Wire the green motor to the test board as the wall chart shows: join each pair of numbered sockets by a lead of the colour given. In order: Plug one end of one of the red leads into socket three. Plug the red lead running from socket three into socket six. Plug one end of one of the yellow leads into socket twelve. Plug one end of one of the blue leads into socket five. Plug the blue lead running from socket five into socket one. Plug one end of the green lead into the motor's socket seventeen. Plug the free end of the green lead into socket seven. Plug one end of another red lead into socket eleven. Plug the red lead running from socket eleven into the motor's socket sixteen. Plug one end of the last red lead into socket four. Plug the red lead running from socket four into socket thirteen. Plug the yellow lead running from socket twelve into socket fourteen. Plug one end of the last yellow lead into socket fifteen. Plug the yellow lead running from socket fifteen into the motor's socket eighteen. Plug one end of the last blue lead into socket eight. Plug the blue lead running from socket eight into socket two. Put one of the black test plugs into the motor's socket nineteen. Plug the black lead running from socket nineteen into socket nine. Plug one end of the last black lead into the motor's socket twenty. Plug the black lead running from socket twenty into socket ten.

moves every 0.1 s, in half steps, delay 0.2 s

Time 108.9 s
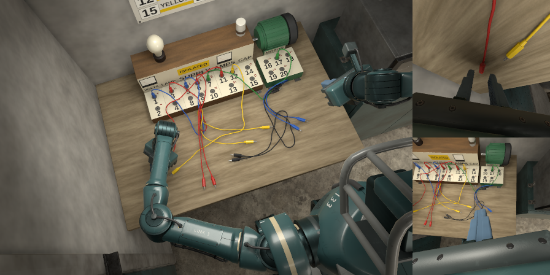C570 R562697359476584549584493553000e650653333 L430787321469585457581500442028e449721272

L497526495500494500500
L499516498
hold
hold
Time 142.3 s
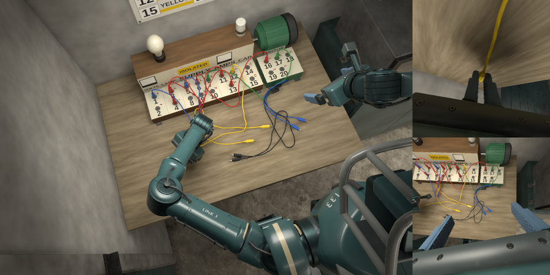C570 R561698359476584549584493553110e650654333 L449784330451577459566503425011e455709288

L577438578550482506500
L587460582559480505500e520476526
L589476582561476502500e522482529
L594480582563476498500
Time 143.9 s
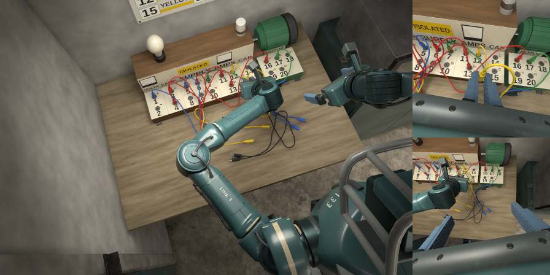C570 R561697359476584549584493553110e650654333 L514757398474570566596511526011e473706312

L499558593
L498572557503500501500
L496564525
L496542509
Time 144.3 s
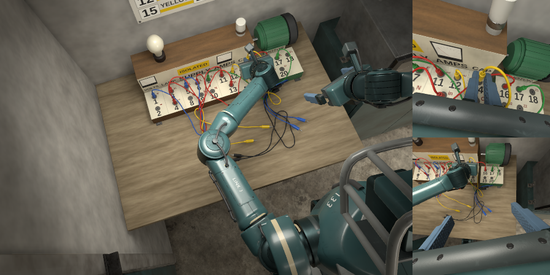C570 R562698359476584549584493553110e650653333 L515765424478565573596500529011e486715321

L497520502
L497510499
L496504500
hold
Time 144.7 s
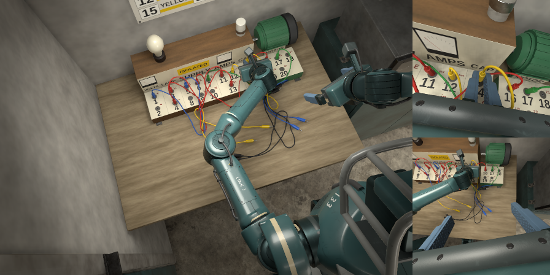C570 R561698359476584549584493553110e650653333 L515773426478564573596500529011e490721323

hold
hold
L503506501
L505512501
L505516501
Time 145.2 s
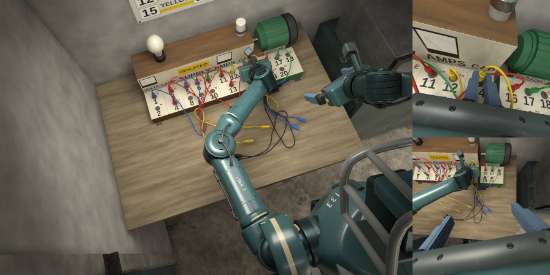C570 R561698359476584549584493553110e650653333 L515773426477564573596500529011e490721323

L501516502
L500518500
L500518500
L500518500
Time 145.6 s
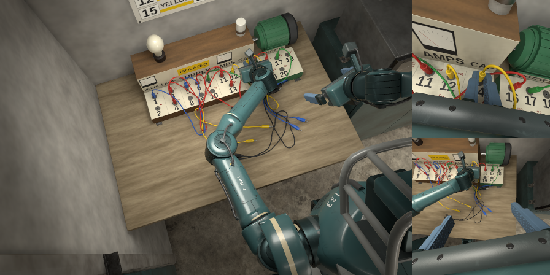C570 R562698359476584549584493553110e650653333 L515776427477564573596500529011e491723323

L497512499
hold
hold
L496514498497498499500
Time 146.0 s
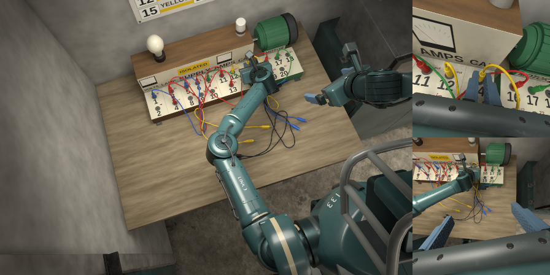C570 R562698359476584549584493553110e650653333 L516778427478564574596500529011e492724323

L496524498495498499500
L496534498493498500500
L495540496
L495538496498500501500
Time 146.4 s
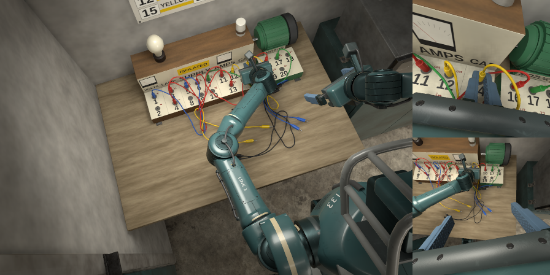C570 R562697358476584549584493553110e650653333 L516779427478564574595499530011e492725324

L496534493500500500500
L495534496489498497500
L495534499476498495500
L495534499482500497500
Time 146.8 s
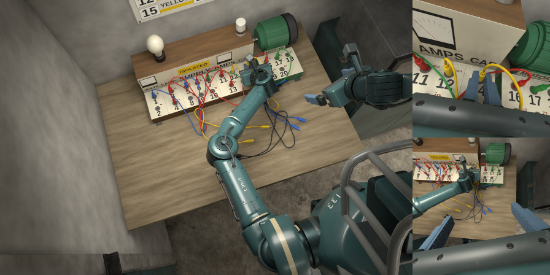C570 R562697358476584549584493553110e650653333 L516780427477561576595499530011e492726323

L495530496496500500500
L496518498503500501500e495500499
L497504499501500502500
L498502501
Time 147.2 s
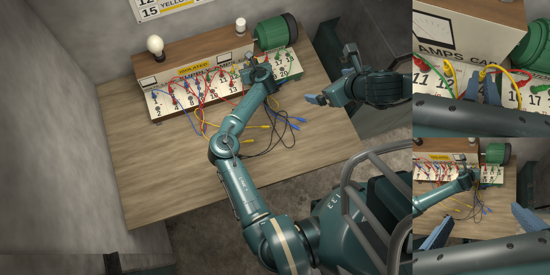C570 R562697358476584549584493553110e650653333 L516780427478565573595500530011e493725324

hold
L497502499500500500500
hold
hold
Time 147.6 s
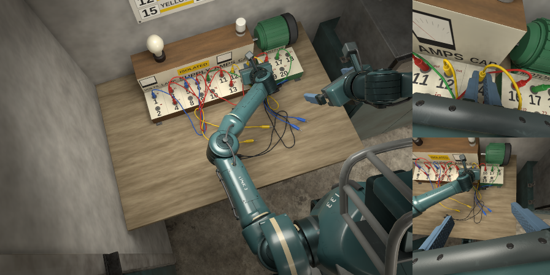C570 R562697359476584549584493553110e650654333 L516780427477564573596500530011e492724324

hold
L498502501500498500510
L498502501500498500505
hold
L500500500
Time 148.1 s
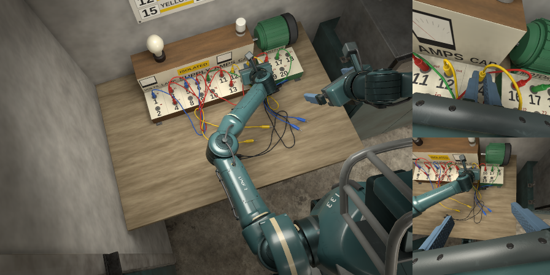C570 R562697359476584549584493553110e650654333 L516780427478564574596500529011e492724324

L500500500500500500505
hold
hold
hold
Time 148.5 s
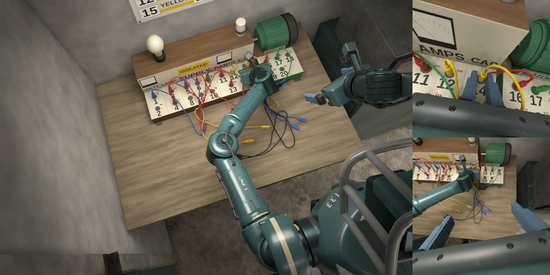C570 R561698359476584549584493553110e650654333 L515780427477564573595500530016e492724324

L503500498501494502500
L503500494501484502500
L505502493502476503500
L503504494504474502500
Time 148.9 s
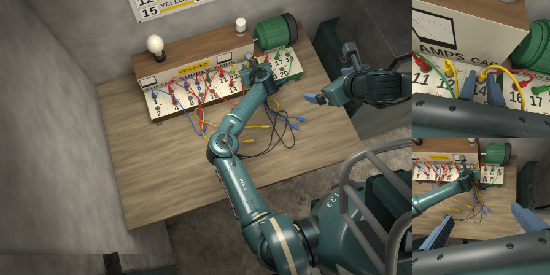C570 R561698359476584549584493553110e650654333 L515780427476564573595500532021e493724324

L502510496504478502500
L499514498
L497512502
L495508507
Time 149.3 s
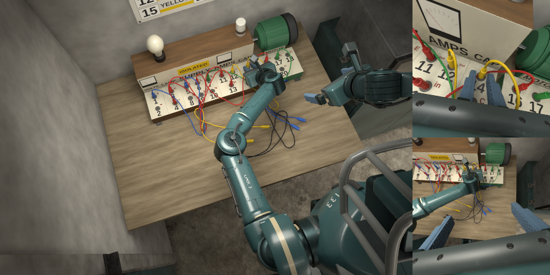C570 R562698359476584549584493553110e650654333 L516781425463562569588500547021e498726326

L490508515
L487508521
L488508523
L490508519
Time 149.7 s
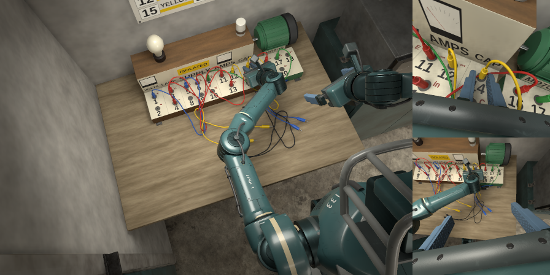C570 R562697358476584549584493553110e650654333 L515781426461561569588501548021e500727326

L493508516
hold
L496502505
L502490496
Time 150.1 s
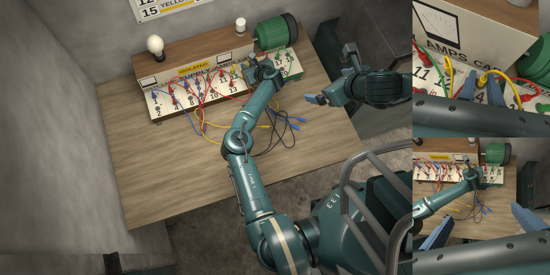C570 R562697358476584549584493553110e650654333 L514781429461561569588501548021e503728327

L506486490
L509486483
L507494484
hold
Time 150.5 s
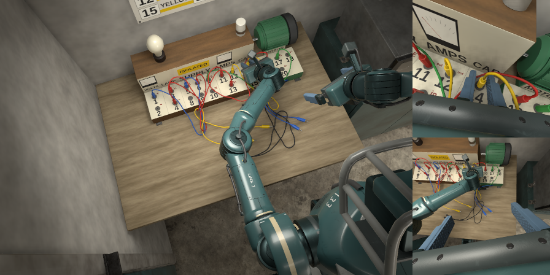C570 R561698359476584549584493553110e650654333 L514780429462561569588501548021e501726327

L501500497
hold
L500500500
L500500500500500500479
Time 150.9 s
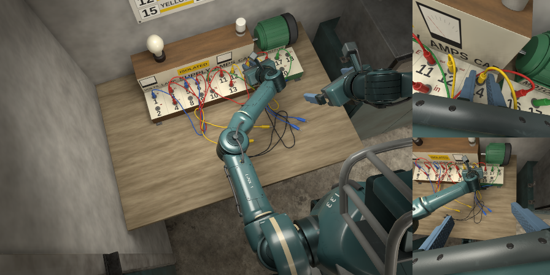C570 R561698359476584549584493553110e650654333 L515779427462561569588501548021e499726326

L503500501501502497500
L502506499
L499516498496500498500
L498528497
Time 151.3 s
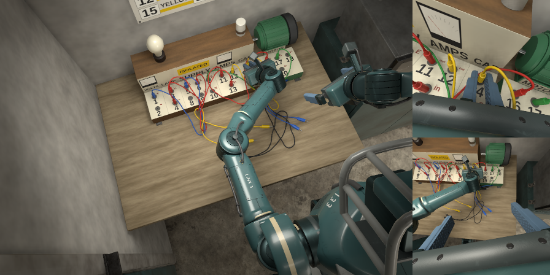C570 R562698359476584549584493553110e650654333 L516779427463561569588500547012e499726326

L498538497495498499500
L497538495
L499540494498500501500
L499540494496500500500
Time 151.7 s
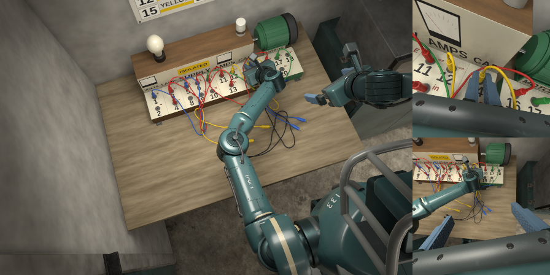C570 R562697358476584549584493553110e650654333 L516780427463562570588499547010e500726326

L498540497484500493500
L498538497478500490500
L498538497487500494500
L498528497497500499500
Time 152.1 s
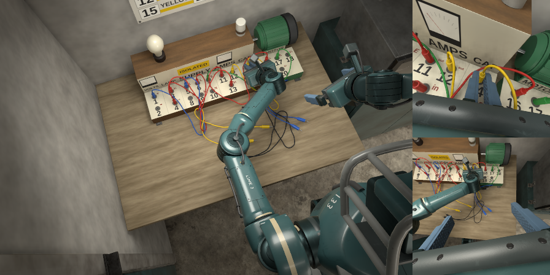C570 R562697358476584549584493553110e650654333 L516780427462559571588499547010e500727326

L499510498501500502500
L499500498501500502500
L497498499
hold
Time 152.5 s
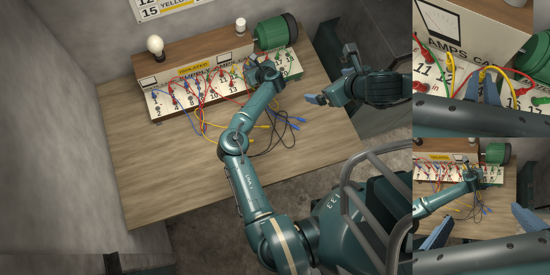C570 R562697358476584549584493553110e650654333 L516780427463562570588499547010e499727326

hold
hold
L500500500500500500510
L500500500500500500514
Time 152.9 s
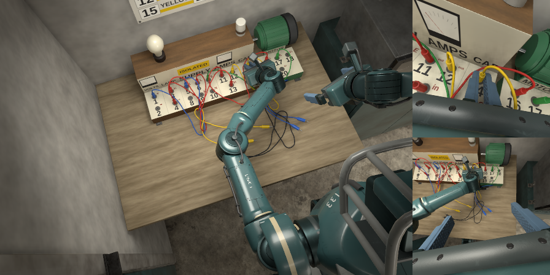C570 R562697359476584549584493553110e650654333 L516780427463562570588499547010e499726326

hold
hold
hold
L503500498
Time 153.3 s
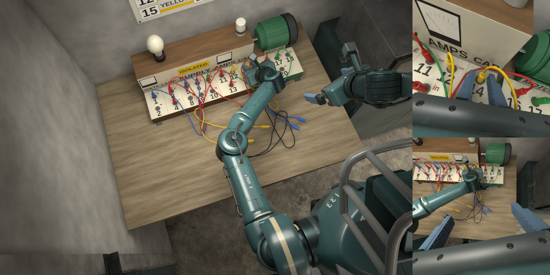C570 R561697359476584549584493553110e650654333 L515780427463562570588499547024e499726326

L506490487e489486497
L513476474e478476494
L522450455496500498500e467460491
L530430441494500497504
L531412438487500494500
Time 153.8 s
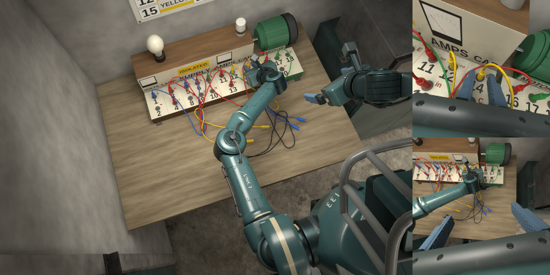C570 R561698359476584549584493553110e650654333 L517777424463561570588499547024e497724326

L528412445483500491500
L521428460487500494500
L513454474492500498500
L507478489
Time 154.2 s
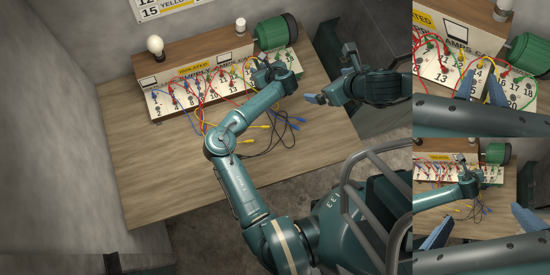C570 R561698359476584549584493553110e650653333 L523763413466567566588499547028e490713323

hold
L500500500
hold
L499500498
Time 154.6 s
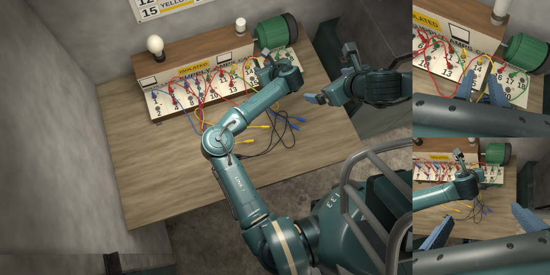C570 R561698359476584549584493553110e650653333 L525755409467571563588499547028e489709323

L495504484500500496500
L491510468499496491500
L484516445497490471500
L482522425494484450500
L480522417487476434500e412528436
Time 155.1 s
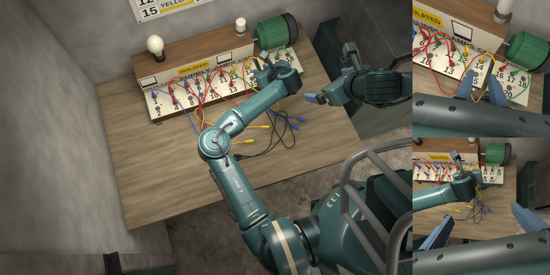C570 R562698359476584549584494553110e650653333 L524755407468571563588498547028e486710321

L481520416479470424500e416530426
L483518419473466421500
L482518420469466423500
L480516421462464427500
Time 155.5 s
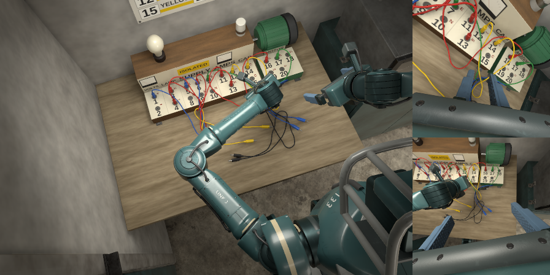C570 R561698359476584549584494553110e650653333 L520760389494584553571466562028e469715309

L480518421455464431500
L479522424448464435500
L478528427444466440500
L478542430442468444500
